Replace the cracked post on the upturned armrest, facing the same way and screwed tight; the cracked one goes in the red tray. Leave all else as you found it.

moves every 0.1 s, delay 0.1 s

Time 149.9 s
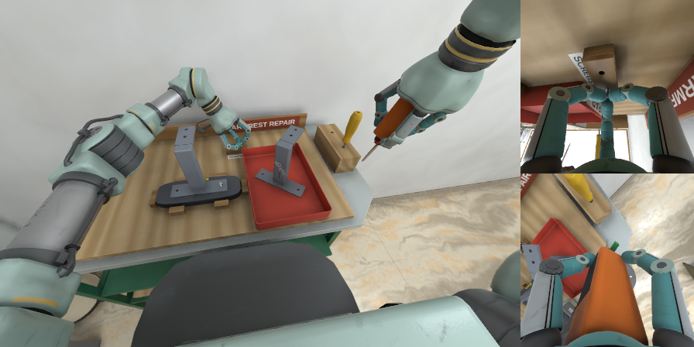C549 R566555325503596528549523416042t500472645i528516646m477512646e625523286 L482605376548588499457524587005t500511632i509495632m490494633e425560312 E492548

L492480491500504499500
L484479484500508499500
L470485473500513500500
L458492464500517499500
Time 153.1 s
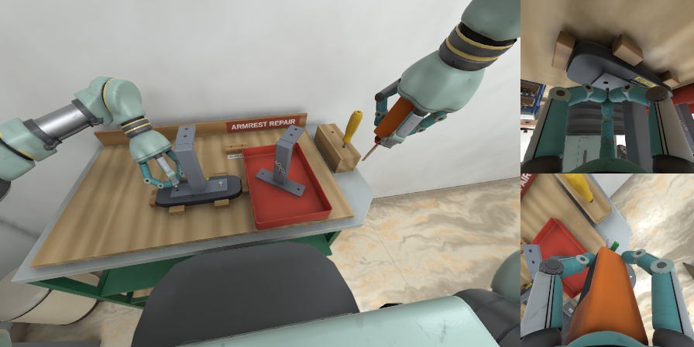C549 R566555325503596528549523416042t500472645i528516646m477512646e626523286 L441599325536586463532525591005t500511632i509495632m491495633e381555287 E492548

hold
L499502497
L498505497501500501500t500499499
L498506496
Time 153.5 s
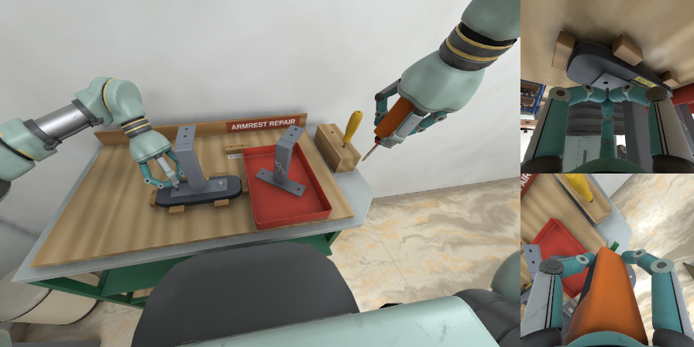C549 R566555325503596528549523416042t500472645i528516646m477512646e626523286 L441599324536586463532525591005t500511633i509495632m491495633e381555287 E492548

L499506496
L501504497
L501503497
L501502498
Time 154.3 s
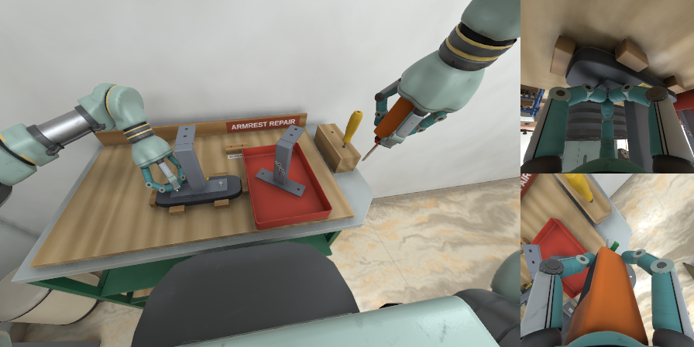C549 R566555325503596528549523416042t500472645i528516646m477512646e626523286 L441602324535586464532525591005t500511632i509495633m491495633e380557287 E492548

hold
L500501499
L499502499
L499503500
hold
L500501499
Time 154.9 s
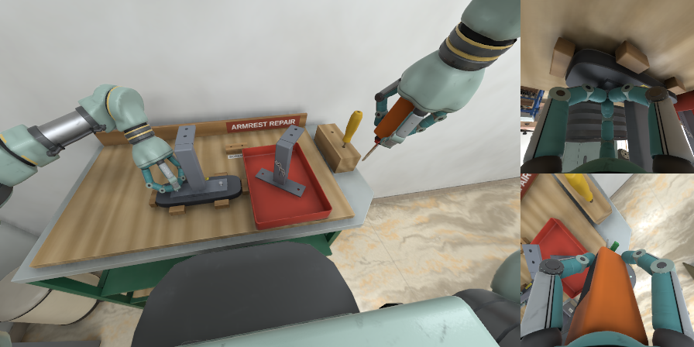C549 R566555325503596528549523416042t500472645i528516646m477512646e626523286 L441603324535586464532525591005t500511632i509495633m491495633e380558287 E492548

Li499501499
Lm501501498
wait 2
Li500501500m501500500
Lt500500501i500500501m500500501
Lt500502500i501499500m499499500
Lt500503500i503498500m497498500
Lt500505500i504498500m496498500
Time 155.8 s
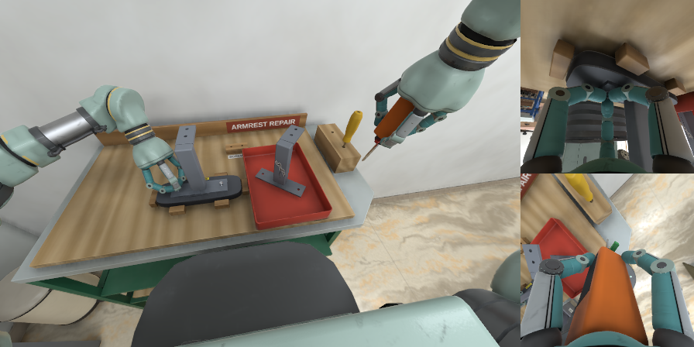C549 R566555325504596528549523416042t500472645i528516646m477512646e626523286 L441603324535586464532525591006t500512632i509495633m490495633e380558287 E492548

Lt500506500i506497500m495497500
Lt500506501i506497501
Lt500506501i506497501
hold
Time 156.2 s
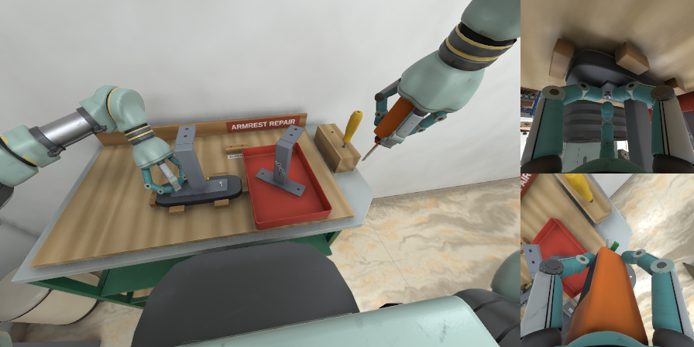C549 R566555325503596528549523416042t500472645i528516646m477512646e625523286 L441603324535586464532525591017t500517631i514492632m485492633e380558287 E492548

Lt500504502
Li502499501
hold
L499499499t500500501i499501500m502501499
L499498500
L499495500
L498491500t500499500i499501499
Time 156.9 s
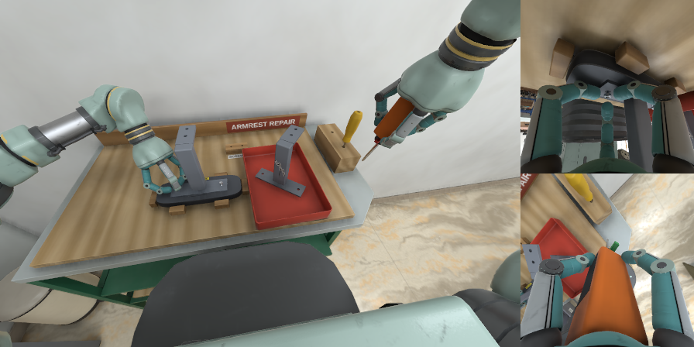C549 R566555325503596528549523416042t500472645i528516646m477512646e625523286 L441603324535586464532525591019t500518632i516491633m486492632e380558287 E492548

L498487500t500499500i499500500m499499500
L498485500
L498486500
Lt500500501
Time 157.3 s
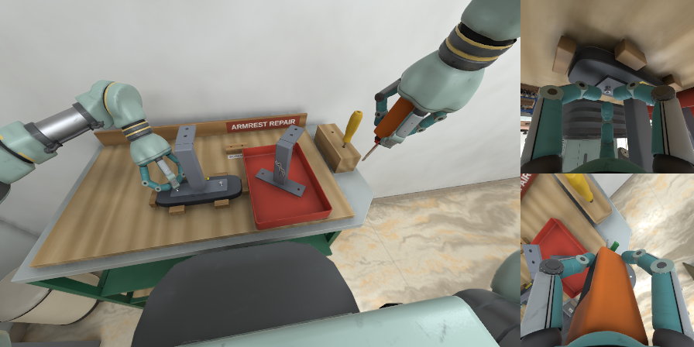C549 R566555325504596528549523416042t500472645i528516646m477512646e626523286 L440600324535586464532525591018t500518632i515491632m486492632e380556287 E492548

hold
hold
hold
R495497498499497500500 L499496499502499498500t500504499i504498500m496498500
R488496497499493499500 L497492498504498495500t500513501i511494500m489493500
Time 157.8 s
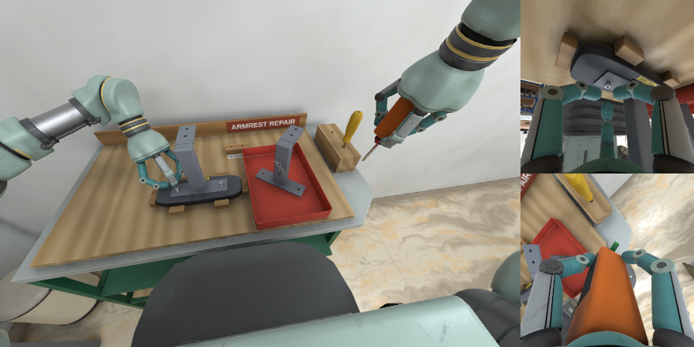C549 R566555325503596528549523416042t500472645i528516646m477512646e626523286 L440598324535586464532525591019t500518633i515491632m485491632e380555287 E492548

R474495496498487498500 L494486497507497491500t500516504i518490508m482490508
R459495494497483498500 L491480496509496488500t500516508m484491509
R444495493496479497500 L489474494512495485500i510494507
R433496492496477497500 L487469494513494483500
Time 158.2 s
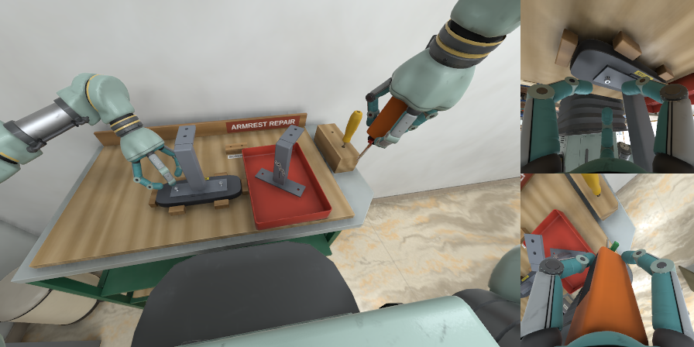C549 R560554325502596527558521421042t500472645i528516646m477512646e622520290 L439595324542585470531518593052t500533637i530483638m470483638e376555283 E492548

R428497492496476497500 L486466493514493482500
R426497491496476498500 L486465493514493481500t500501501
R427498491496476498500 L486465493515493481500t500500499
R427498491496476498500 L487465494515494481500t500500499
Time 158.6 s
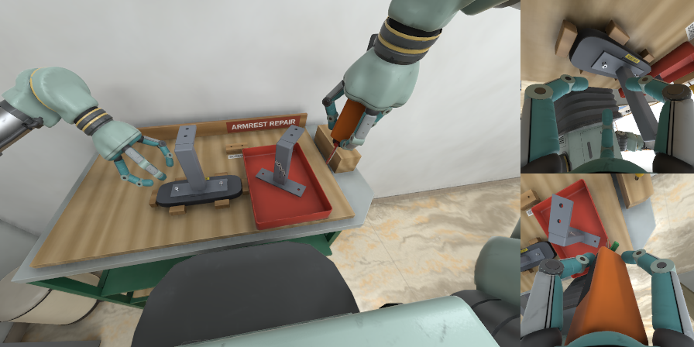C549 R539554322499597523576515437042t500472645i528516646m477512646e607514302 L436585323559579485526499597061t500538641i533481641m466481641e369558272 E492548

R427498492496476498500 L488466494515494481500t500501500
R427498491496477498500 L491467494514494482500
R427498492496477498500 L496472495513494483500
R427499491496477498500 L501478496512495485500
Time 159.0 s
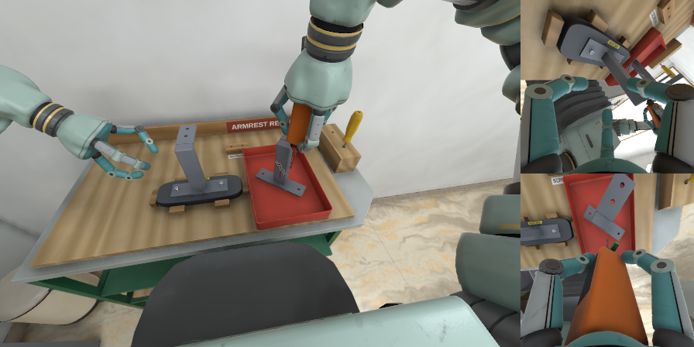C549 R517554320497598518590510458042t500472645i528516646m477512646e587510313 L433575322574567502517479596061t500539641i533480641m466481641e363560261 E492548

R428499492496477498500 L505487498509496488500
R428499492496477498500 L507494499507497491500
R428499492496477498500
R428500492496477498500 L505499499
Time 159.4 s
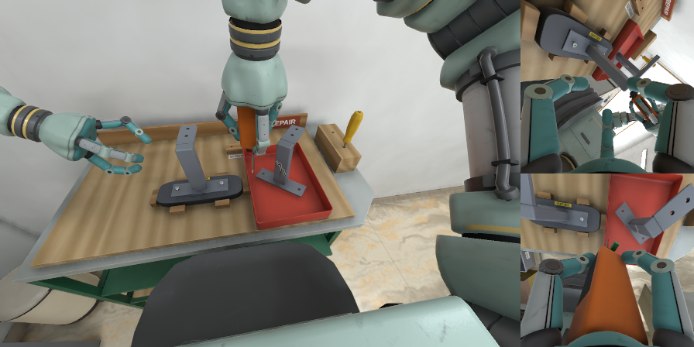C549 R494554318496599512598506481042t500472645i528516646m477512646e565507318 L433570322583555512509466594062t500539641i533480641m466481641e361563254 E492548

R428500492496477498500
R428501492496476498500
R429502491496476498500
R430503492496475498500
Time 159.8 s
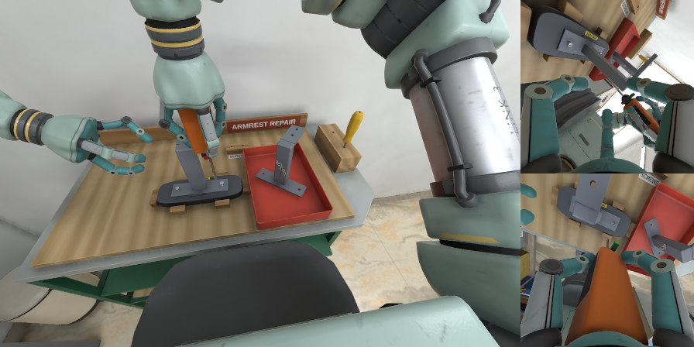C549 R471555315497600506600503506042t500472645i528516646m477512646e542506317 L434570322584553514507464593062t500539641i533480641m466481641e361564253 E492548

R437505492497477499500
R446507494497479499500
R462507495498483499500
R478506497498488499500
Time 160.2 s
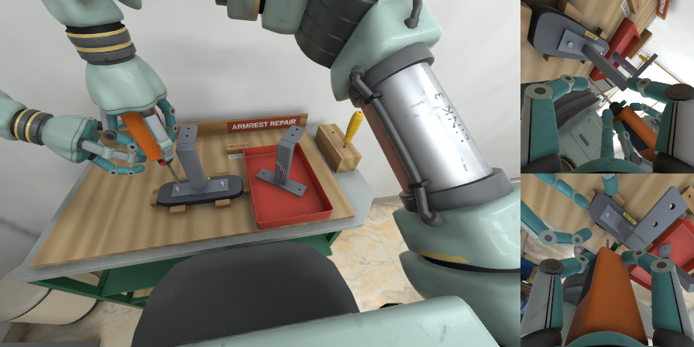C549 R450556313499600501595501531042t500472645i528516646m477512646e522507312 L435570322584553514507464593062t500539641i533480641m466481641e361564253 E492548

R490504498499492500500
hold
Lm492500501
Lm490500501
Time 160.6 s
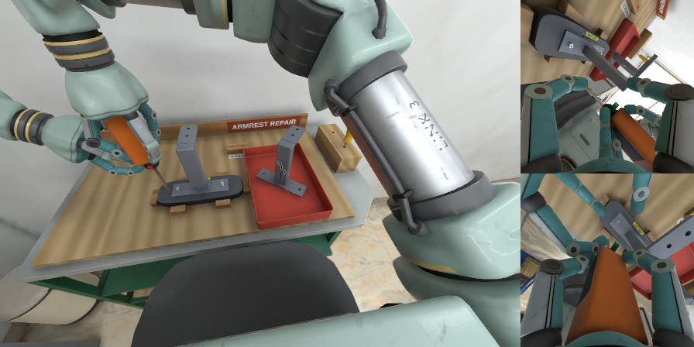C549 R445558312500600499591501541041t500473645i528516646m477512646e515508309 L434570322584553514507464593058t500539641i533480641m474480640e361564253 E492548

Lm488500501
Lm487499501
L505497497m486499501
L509497490m485500502
L513496482m484500502
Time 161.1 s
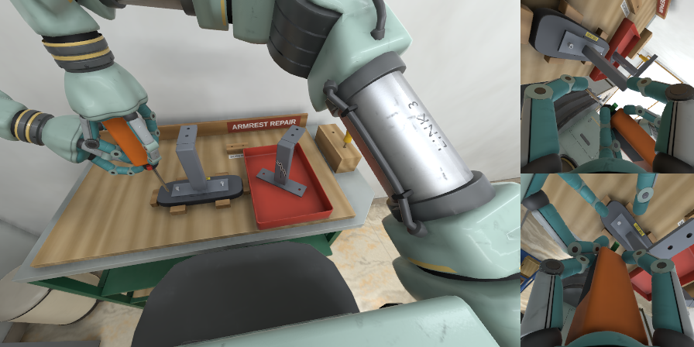C549 R444558312499600499591501542041t500473645i528516646m477512646e515508310 L434570322584553514508464593058t500539641i533480641m473480640e361564253 E492548

L517495474m482500502
L520495469m480498502
L521495470m477494502
L520496473m471488503
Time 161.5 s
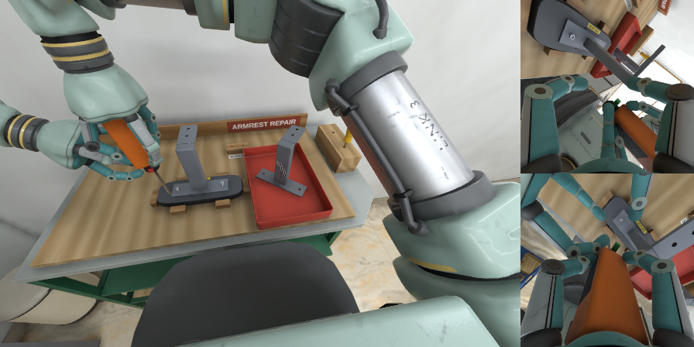C549 R446558310500600497590501544041t500474645i528517646m477514646e515508310 L436570317584552514507464593050t500539641i533480641m480492637e360564250 E492548

Ri462476475 L519497476m465482504
L519498479m460476505
Ri462478476m536479474 Lm472486500
Rt500529484m537480474 Lt500498499m504498500
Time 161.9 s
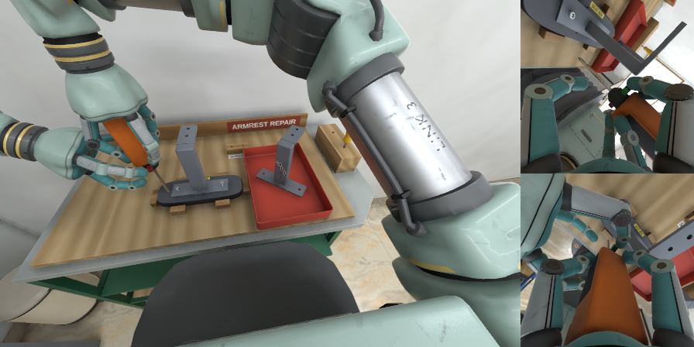C549 R444559312499600499590501543041t500473645i528516646m477513646e515509310 L441569311584552513508465593073t500539641i533480641m450477641e359563246 E492548

Lm517504500
L501498498m520507500
Lt500500499
hold
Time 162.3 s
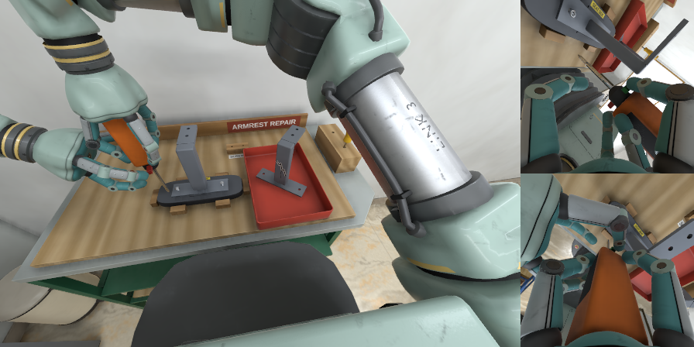C549 R444559312499600499591501542042t500473645i528517646m477513646e515509310 L441569310584553514507464593064t500539640i533480641m462479641e359563246 E492548

Lt500499500
hold
L502498499
L503498499
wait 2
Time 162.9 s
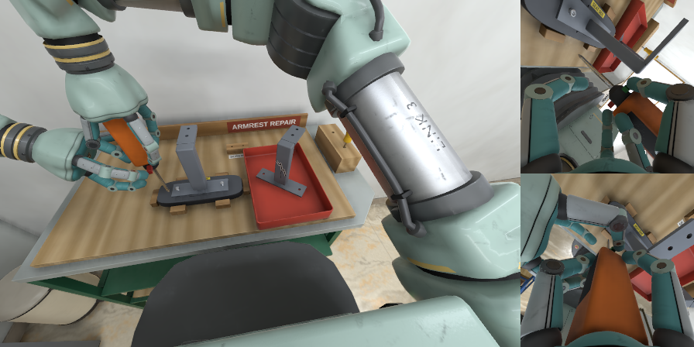C549 R444559312499600500591501542042t500473645i528517646m477513646e515509310 L441569310584553514507464593062t500539641i533480641m466480641e359563246 E492548

Lt500498500
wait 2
R500500505500504500500 L498499506
R499503513500507501500 L493499512
R496508524500511501500 L484503507500497505500
R495513531500513501500 L474506497499494510500
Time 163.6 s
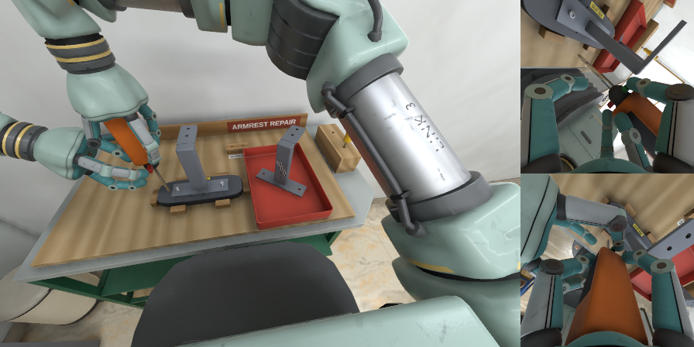C549 R444559314499600499592501539042t500473645i528517646m477513646e514509310 L440569312584553514507464593062t500539641i533480641m466480641e359563247 E492548

R496516528501512501500 L461508489498491516500
R498515520501510501500e493519507 L451507488497490519500
R502512514502508500500e496515506 L444501501497489521500t500486497
Rt500530485i461479475m537481473e497510504 L443495519498488521500t500491498
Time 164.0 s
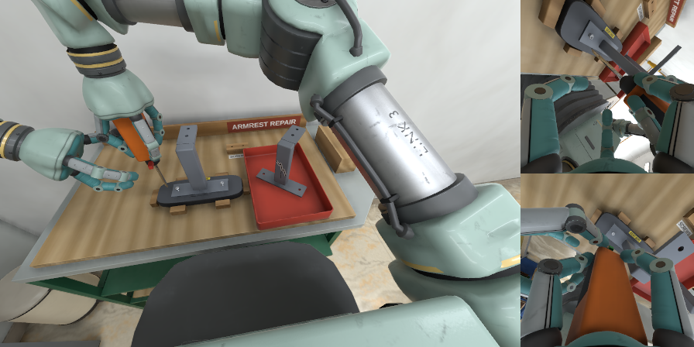C549 R442564321498600499596502528042t500471645i528515646m477511646e513513311 L431572311575564518505468594066t500545643i533480641m466480641e358560242 E492548

L447492535497488521500t500499500
L449490542497488520500t500502500
L452492538497489519500
L456496529498490518500
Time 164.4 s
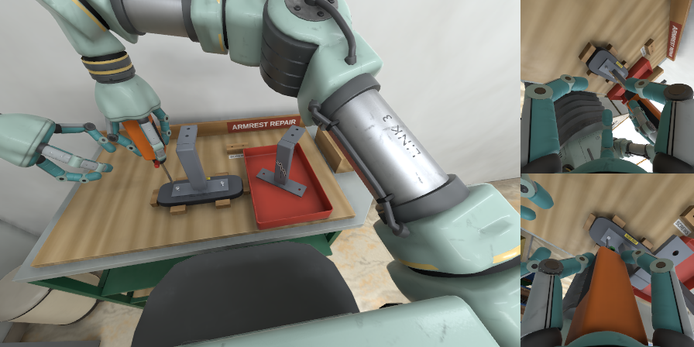C549 R442566323498600500597502524042t500471645i528515646m477511646e513515312 L412572319557579524500471596061t500537641i533480641m466480641e358555245 E492548

L468502517498492514500t500501500
L480506508499495510500
L491506502
L497503500500499503500
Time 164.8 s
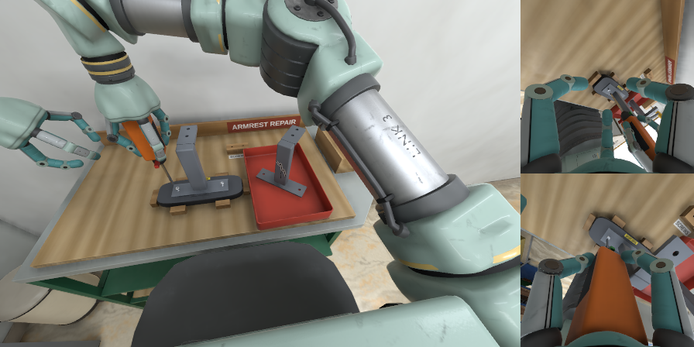C549 R442566323498600500597502524042t500471645i528515646m477511646e513515312 L400572326542587526496473596062t500539641i533480641m466480641e359551250 E492548

Ri462478475
hold
hold
hold
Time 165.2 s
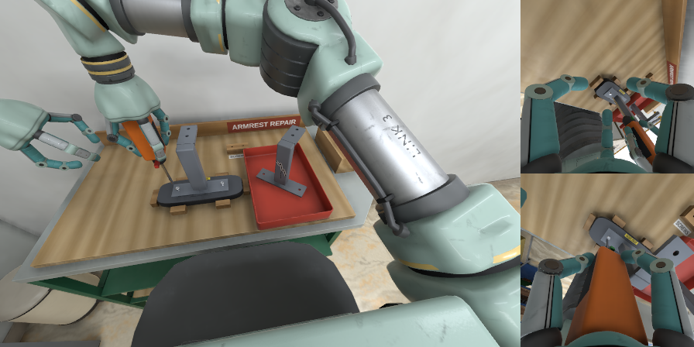C549 R442566323498600500597502524041t500471645i528514646m477511646e513515312 L399573327539588526496473596062t500539641i533480641m466480641e359551250 E492548

hold
R504498499
L502499499
hold
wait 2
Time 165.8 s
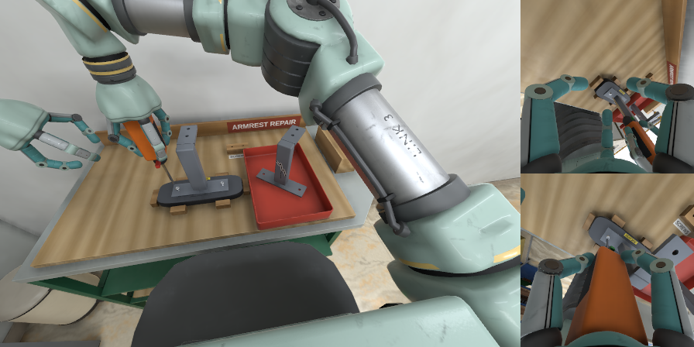C549 R442566323498600500597502524041t500471645i528514646m477511646e513515312 L399573327539588526496473596062t500539641i533480641m466480641e359551250 E492548

R504502499
R505506498
R506509499
R504508499500499500500
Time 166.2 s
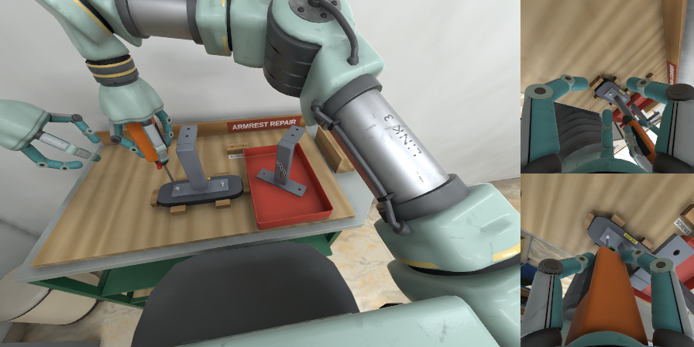C549 R443568323498600500597502524041t500471645i528514646m477511646e514516313 L399573327539588526496473596062t500539641i533480641m466480641e359551250 E492548

R503506499
R502505498
R501505498 L501498499
R501505499
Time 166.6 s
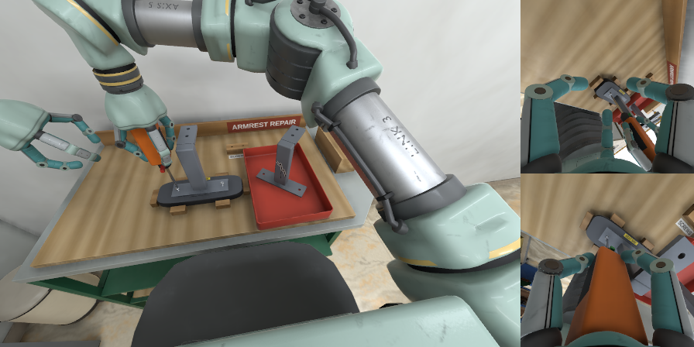C549 R444570323498600500597502525041t500471645i528514646m477511646e515517314 L399573327539588526496473596062t500539641i533480641m466480641e359552250 E492548

R501506499m537482473
R501507499
hold
hold
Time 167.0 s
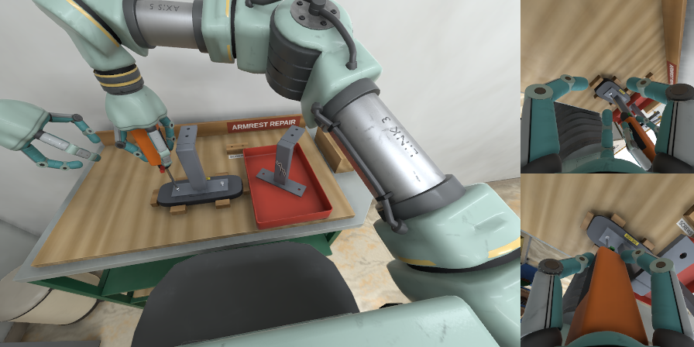C549 R443570323498600500597502525042t500471645i528514646m477511646e514518315 L399573327539588526496473596062t500539641i533480641m466480641e359552251 E492548

hold
hold
hold
hold
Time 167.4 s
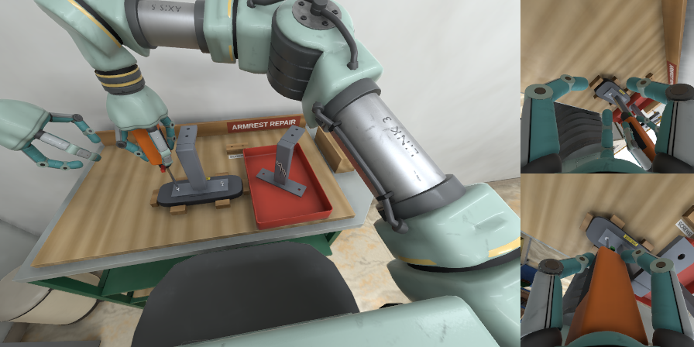C549 R443570324497600500597502525041t500472645i528514646m477512646e515518315 L399573327539588526496473596062t500539641i533480641m466480641e359552251 E492548

hold
hold
hold
hold
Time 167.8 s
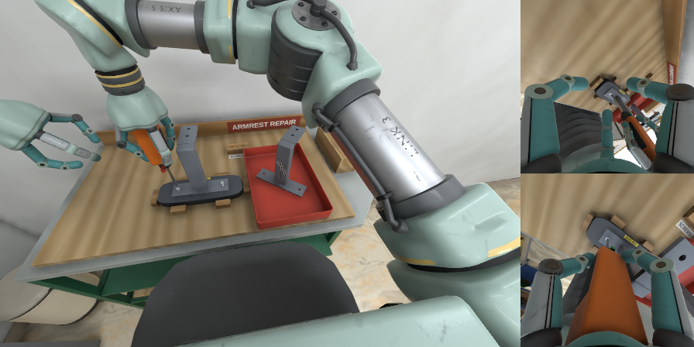C549 R443570324497600501597502525041t500472645i529515646m477512646e515518315 L399573327539588526496473596062t500539641i533480641m466480641e359552251 E492548

R501504498
hold
hold
hold
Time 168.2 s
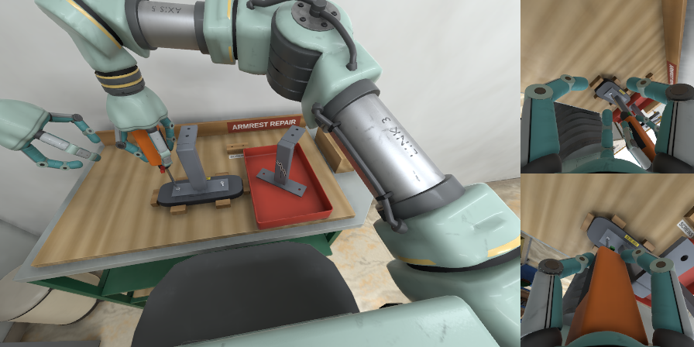C549 R443571324497600500597503525041t500471645i529514646m478512646e515518315 L399573327539588526496473596062t500539641i533480641m466480641e359552251 E492548

hold
hold
R501504499
hold
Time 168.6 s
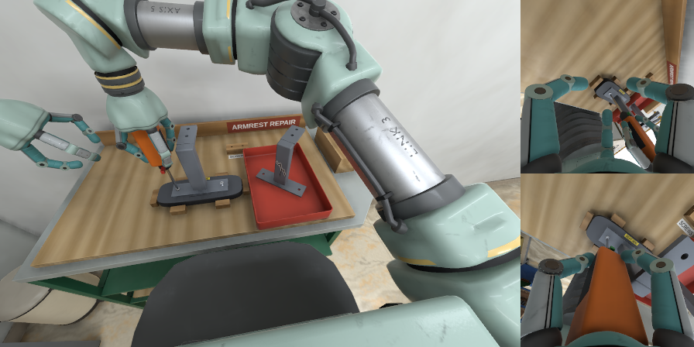C549 R443571323498600500597502525041t500471645i528514646m477512646e515518315 L399573327539588526496473596062t500539641i533480641m466480641e359552251 E492548

hold
hold
hold
hold
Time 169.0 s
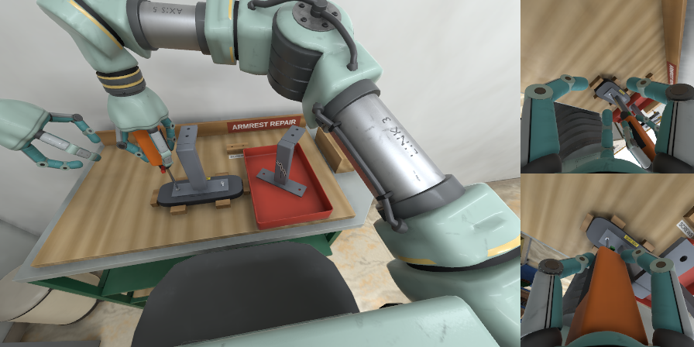C549 R443571324497600500597503525041t500472645i529514646m478512646e515518315 L399573327539588526496473596062t500539641i533480641m466480641e359551250 E492548

hold
hold
R501504499
hold
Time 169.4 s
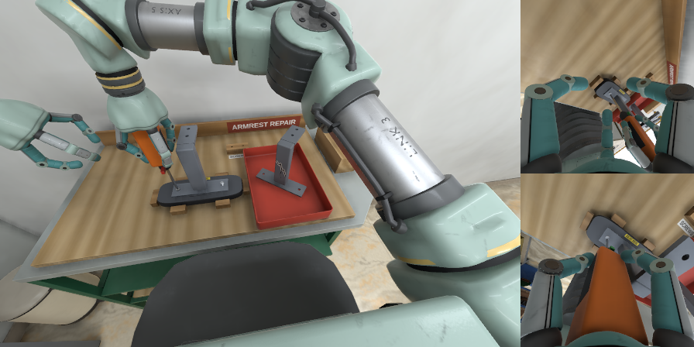C549 R443571323498600500597502525041t500471645i529514646m477512646e515518315 L399573327539588526496473596062t500539641i533480641m466480641e359552251 E492548

hold
hold
hold
hold
